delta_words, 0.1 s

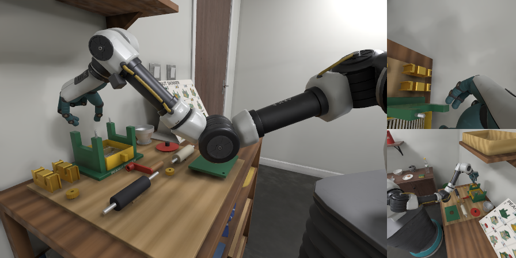R -293 127 488, -18 87 46, -91 3 -42, 36, tips 15 21 125, 24 72 125, 6 72 126, -10 40 66, -22 39 59. Base. Camera 303, 1 29 96, 100 -2 0

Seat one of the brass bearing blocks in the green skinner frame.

R left 20 down 19 near 36 tipaway 4 ccw 9 tipright 1 close 1t500500500i500500500m500500500r500500500l500500500 B500500500
